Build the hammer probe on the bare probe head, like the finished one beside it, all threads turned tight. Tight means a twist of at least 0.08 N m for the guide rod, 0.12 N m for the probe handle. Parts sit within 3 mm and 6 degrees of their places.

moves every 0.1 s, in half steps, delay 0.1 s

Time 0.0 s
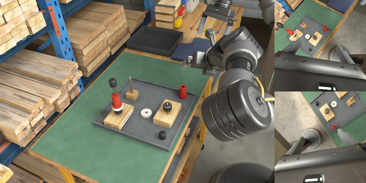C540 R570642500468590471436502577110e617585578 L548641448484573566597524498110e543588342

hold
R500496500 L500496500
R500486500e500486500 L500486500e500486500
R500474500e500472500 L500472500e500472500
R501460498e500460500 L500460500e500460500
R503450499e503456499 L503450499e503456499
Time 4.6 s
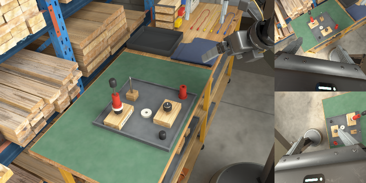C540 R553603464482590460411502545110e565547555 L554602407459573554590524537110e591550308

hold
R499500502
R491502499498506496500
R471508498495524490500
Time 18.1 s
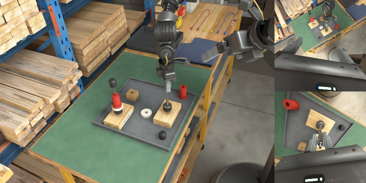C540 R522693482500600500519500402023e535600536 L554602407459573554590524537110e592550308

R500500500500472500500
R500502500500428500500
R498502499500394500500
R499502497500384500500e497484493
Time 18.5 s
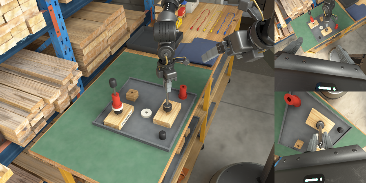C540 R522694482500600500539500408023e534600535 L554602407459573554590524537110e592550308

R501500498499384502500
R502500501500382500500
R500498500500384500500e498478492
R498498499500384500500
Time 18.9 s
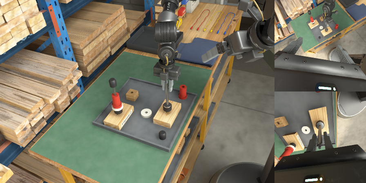C540 R522694482500600500594500466023e534597534 L554602407459573554590524537110e592550308

R500500500500384500500
R500500500500384500500
R500498500500382500500e498480487
R500500500500382500500
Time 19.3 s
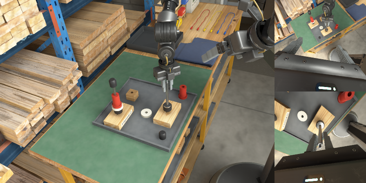C540 R521694482500600500590500544023e534593533 L554602407459573554590524537110e591550308

R500500500500384500500
R500500500500382500500
R499500502500384500500e499480490
R500498500500382500500
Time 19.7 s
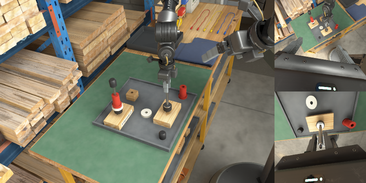C540 R521694482500600500529500596023e534590531 L554602407459573554590524537110e592550308

R500498500500384500500e501496503
R502500501500382500500
R500500500500384500500
R500500500500384500500e500502500
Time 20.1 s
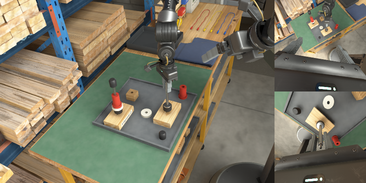C540 R521694482500600500449500586023e534588530 L554602407459573554590524537110e592550308

R500500500500384500500
R500500500500384500500
R500498500500382500500e500500500
R502498501500384500500
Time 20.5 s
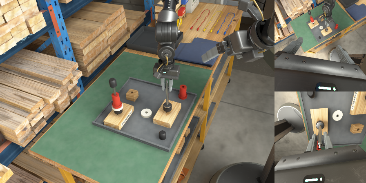C540 R521694482500600500402500522023e534587529 L554602407459573554590524537110e592550308

R500500500500384500500
R500500500500384500500e500504500
R500500500500382500500
R500500500500384500500
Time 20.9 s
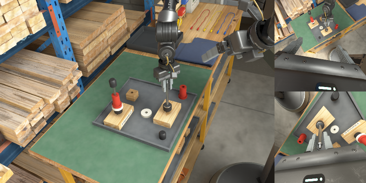C540 R521694482500600500417500444023e534587529 L554602407459573554590524537110e592550308

R500500500500412500500
R500498500500456500500
hold
R502500501500500500478
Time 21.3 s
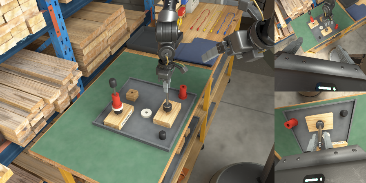C540 R521694482500600500463500407023e534586529 L554602407459573554590524537110e592550308

hold
hold
R500500500
hold
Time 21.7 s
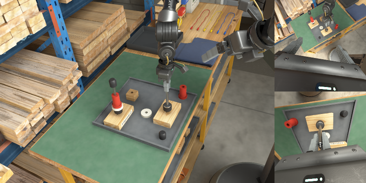C540 R521694482500600500463500407013e534586529 L554602407459573554590524537110e592550308

R500500500500528500500
R500500500500572500500
R500500500500604500500
R500500500500616500500
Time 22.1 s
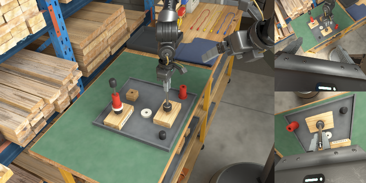C540 R521694482500600500444500417013e534588530 L554602407459573554590524537110e592550308

R500500500500616500500
R500500500500618500500
R500500500500618500500
R500500500500618500500e501514510
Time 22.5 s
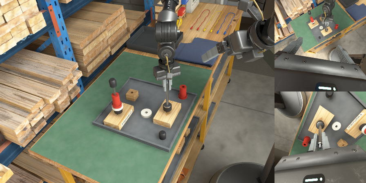C540 R521694482500600500401500483013e534592532 L554602407459573554590524537110e592550308

R500500500500616500500
R500500500500616500500
R501500498500616500500
R500500500499616502500e502512504
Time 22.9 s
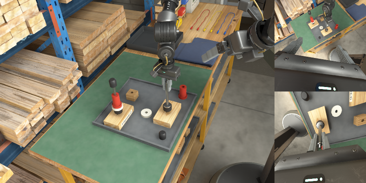C540 R521694482500600500420500561013e534595533 L554602407459573554590524537110e591550308

R500500500499618502500
R500500500500618500500
R501500498500618500500
R501500498500616500500
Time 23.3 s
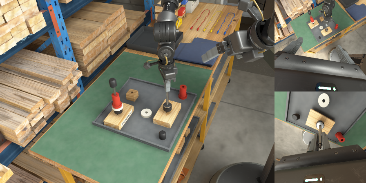C540 R521694482500600500490500599013e534598535 L554602407459573554590524537110e592550308

R500500500500616500500e500500500 Le501500498
R500500500500616500500e499490497 Le501500498
R501500498500618500500
R501500498500618500500e502508501 Le501500498
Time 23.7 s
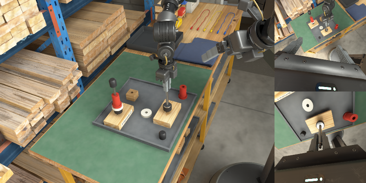C540 R521694482500600500565500576013e534599535 L554602407459573554590524537110e592550308

R500500500500616500500e499494497 Le501500498
R500500500500616500500e499492497
R501500498500618500500
R501500498500616500500
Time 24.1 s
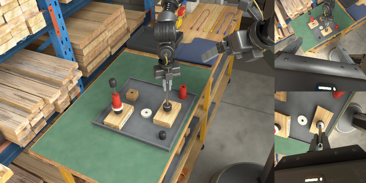C540 R521694482500600500600500504013e534599535 L554602407459573554590524537110e592550308

R500500500500618500500e499496497 Le500498500
R500502500500618500500e498490496
R500500500500618500500
R500500500500618500500
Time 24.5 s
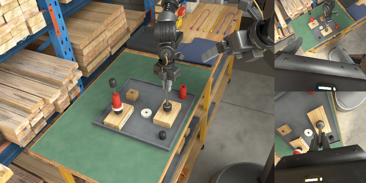C540 R521694482500600500572500430013e534599535 L554602407459573554590524537110e592550308

R498500499500588500500e499510502
R500500500500544500500
hold
hold
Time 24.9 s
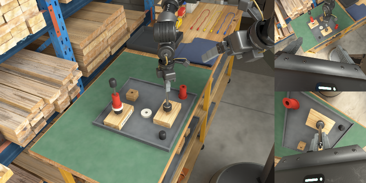C540 R521694482500600500519500402013e535601536 L554602407459573554590524537110e592550308

hold
R500500500500500500510
R500500500500492500500
R501500498500454500500
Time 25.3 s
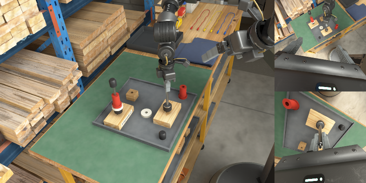C540 R521694482500600500519500402015e535601536 L554602407459573554590524537110e592550308

R501500498500412500500
R500500500500390500500e498480492
R500500500500384500500
R500500500500384500500
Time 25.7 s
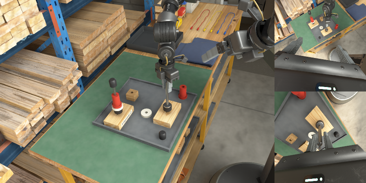C540 R521694482500600500564500423023e534600535 L554602407459573554590524537110e592550308

R500500500500382500500
R500500500500382500500e498482492
R500500500500384500500
R500498500500384500500
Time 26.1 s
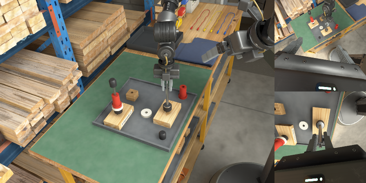C540 R521694482500600500600500494023e534596534 L554602407459573554590524537110e592549308

R500498500500384500500
R500500500500382500500e498480492
R500500500500384500500
R500500500500384500500
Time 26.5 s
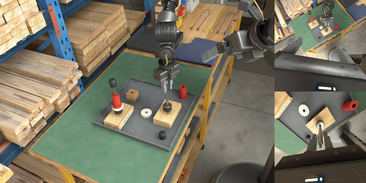C540 R521694482501600500573500568023e534593532 L554602407459573554590524537110e592549308

R502500501500384500500e499482490
R500500500499382502500
R500500500500384500500
R500498500500384500500
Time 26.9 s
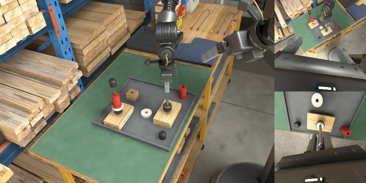C540 R521694482500600500500500600023e534590530 L554602407459573554590524537110e592550308

R500498500500382500500e500498500
R500500500500382500500
R500502500500382500500e500504500
R500500500500382500500e501502503
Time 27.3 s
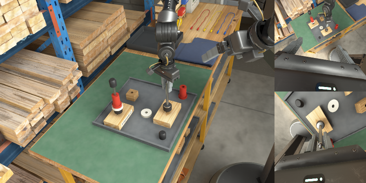C540 R521694482500600500427500569023e533588530 L554602407459573554590524537110e592549308

R502500501500384500500
R500498500500384500500
R500500500498382499500e501502503
R500500500500384500500
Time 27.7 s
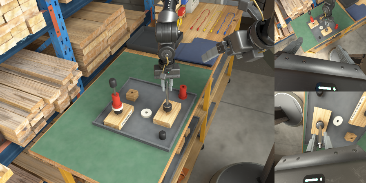C540 R521694482500600500400500494023e534588529 L554602407459573554590524537110e592550308

R499500502500384500500
R500500500500384500500
R500500500500390500500
R503500499500428500500
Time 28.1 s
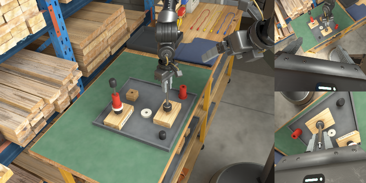C540 R521694482500600500436500423023e534587529 L554602407459573554590524537110e592550308

R502498501500470500500
hold
R500500500500500500478
hold
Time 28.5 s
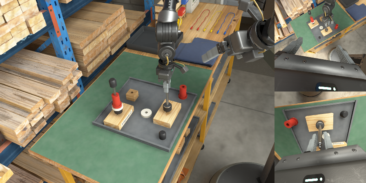C540 R521694482500600500464500407023e534586528 L554602407459573554590524537110e592550308

R500500500
hold
R498500499500508500500
R498500499500546500500
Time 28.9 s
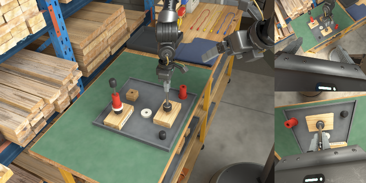C540 R521694482500600500464500407012e534586528 L554602407459573554590524537110e592550308

R500500500500588500500
R500500500500612500500
R500500500500616500500e500514507
R500500500500616500500
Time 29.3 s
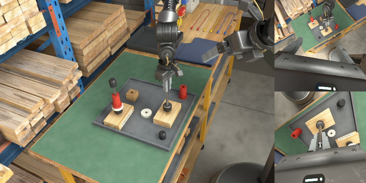C540 R521694482500600500423500436012e534588530 L554602407459573554590524537110e592550308

R500500500500616500500
R500500500500616500500
R500500500500618500500
R500500500500618500500e501514510
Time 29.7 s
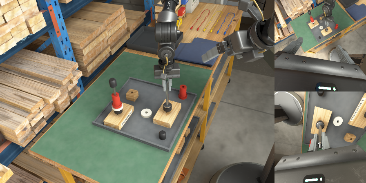C540 R521694482500600500401500511012e534592532 L554602407459573554590524537110e592550308

R500500500500616500500
R501500498500618500500
R501500498500618500500
R500500500500616500500e501510506
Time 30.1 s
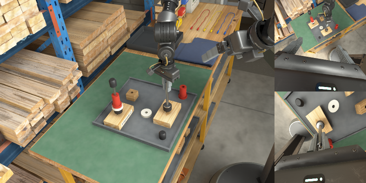C540 R521694482500600500441500581012e534595533 L554602407459573554590524537110e592549308

R500500500500618500500
R501500498500618500500
R501500498500616500500
R500500500500616500500
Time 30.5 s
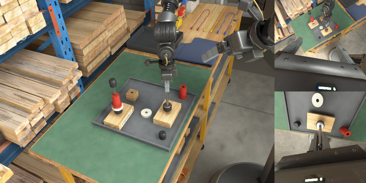C540 R521694482500600500518500598012e534598535 L554602407459573554590524537110e592550308

R500500500500618500500e501514506
R501500498500616500500e498492496 Le498502499
R501500498500618500500
R499500497500616500500e500502500
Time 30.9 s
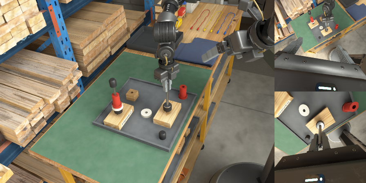C540 R521694482500600500584500554012e535600535 L554602407459573554590524537110e592550308

R498500499500618500500e499504502
R500500500500618500500e499490497
R501500498500616500500
R501500498500616500500
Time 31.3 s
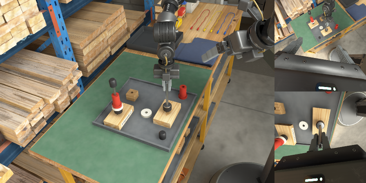C540 R521694482500600500597500475012e534600535 L554602407459573554590524537110e592550308

R501500498500618500500e501512503
R500500500500616500500
R500500500500610500500e498492496 Le500502500
R500500500500570500500
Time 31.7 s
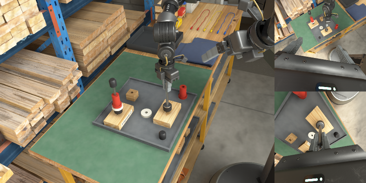C540 R521694482500600500548500412012e535602536 L554602407459573554590524537110e591549308

R501500498500530500500
hold
hold
R500500500
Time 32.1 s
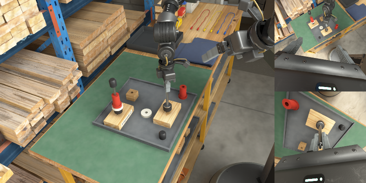C540 R521694482500600500518500402012e534601535 L554602407459573554590524537110e591550308

R500500500500498500510
hold
R498500499500474500500
R500500500500432500500e499486494
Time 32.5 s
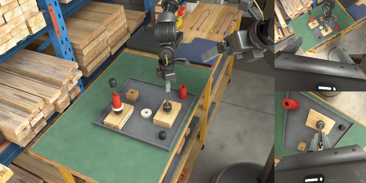C540 R521694482500600500519500402016e535601535 L554602407459573554590524537110e591550308

R500500500500398500500
R501498498500384500500
R501498498500382500500e498484492
R500500500500384500500
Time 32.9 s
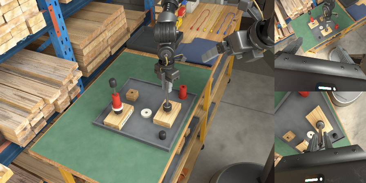C540 R521694482500600500571500430022e534598535 L554602407459573554590524537110e592550308

R499500502500382500500e499480494
R500500500500384500500
R500500500500384500500
R500500500500382500500e498480492
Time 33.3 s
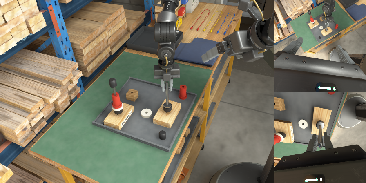C540 R521694482500600500600500504022e534595533 L554602407459573554590524537110e592550308

R500500500500384500500
R500498500500382500500
R500500500500382500500e499482490
R500498500500382500500
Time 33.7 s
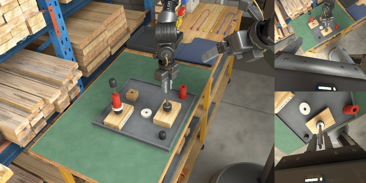C540 R521694482500600500566500575022e534591531 L554602407459573554590524537110e591550308

R502500501500384500500
R500498500500384500500e500500500
R500500500500382500500
R500502500500384500500
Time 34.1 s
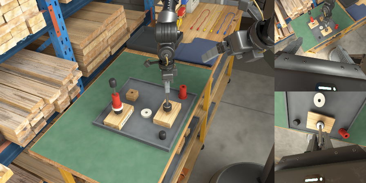C540 R521694482500600500490500599022e533589530 L554602407459573554590524537110e591550308

R500500500499384502500e501502503
R500500500498382499500
R502500501500382500500
R500500500500382500500e500500500
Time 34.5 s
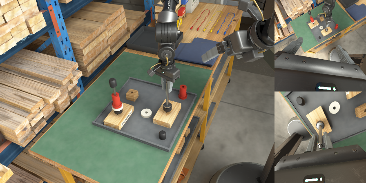C540 R521694482500600500421500561022e534589530 L554602407459573554590524537110e591550308

R500500500500382500500
R500500500500384500500
R500498500500384500500e501502503
R502500501500384500500
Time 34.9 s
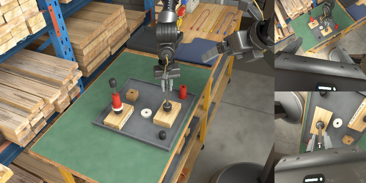C540 R521694482500600500401500484022e533588529 L554602407459573554590524537110e592550308

R500500500500382500500
R500500500500382500500
R500500500500406500500
R500498500500452500500
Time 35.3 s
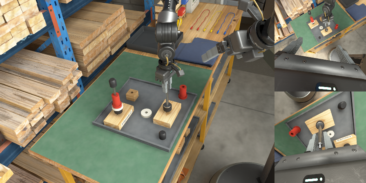C540 R521694482500600500445500417022e533587529 L554602407459573554590524537110e592550308

hold
hold
R500500500500500500478
hold
hold
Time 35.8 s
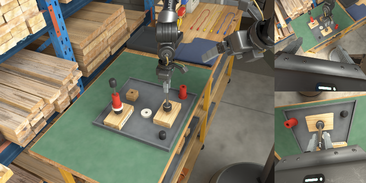C540 R521694482500600500464500407022e533586528 L554602407459573554590524537110e592550308

hold
hold
R501500498
R501500498500524500500
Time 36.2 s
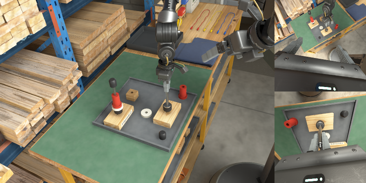C540 R521694482500600500464500407012e534586528 L554602407459573554590524537110e592550308

R501500498500568500500
R500500500498602499500
R500500500498616499500
R500500500500616500500
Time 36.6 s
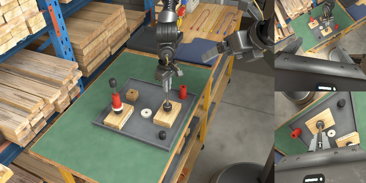C540 R521694482500600500424500436012e534589530 L554602407459573554590524537110e592550308

R499500497500616500500e500516507
R498500499500618500500
R498500499500618500500
R498500499500618500500
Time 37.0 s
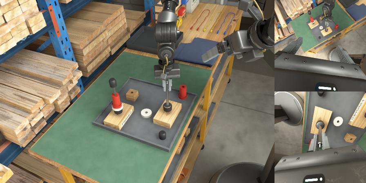C540 R521694482500600500401500511012e534592532 L554602407459573554590524537110e592550308

R498502499500618500500e501514510
R500502500499616502500
R498502499502618501500
R498502499502618501500
